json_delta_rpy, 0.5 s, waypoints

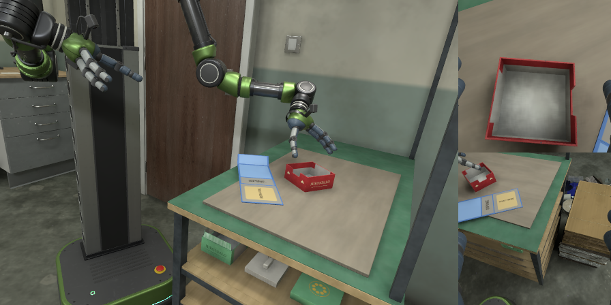R 402 -60 311, 60 62 -50, 72 -69 0, 126, tips 0 -75 146, 12 74 147, -12 74 147. L 558 483 120, 74 -8 -67, -15 -99 -5, 126, tips 0 75 145, 12 -74 146, -12 -74 146. Base. Camera 1111 -235 390, -77 55 -33, 55 83 9

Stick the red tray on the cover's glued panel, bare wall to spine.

{"right": {"position": {"x": 0.1, "y": -0.1, "z": 0.0}}, "left": {"position": {"x": 15.3, "y": -1.6, "z": -72.9}, "rotation": {"roll": 0.7, "pitch": 0.2, "yaw": -0.5}, "thumb": {"thumb_x": 0.0, "thumb_y": -0.3, "thumb_z": 0.0}, "index": {"index_x": 0.0, "index_y": 0.3, "index_z": 0.1}, "middle": {"middle_x": 0.0, "middle_y": 0.1, "middle_z": 0.1}}, "base": {"forward": 0.0, "left": -0.1, "turn_left": 0.0}}
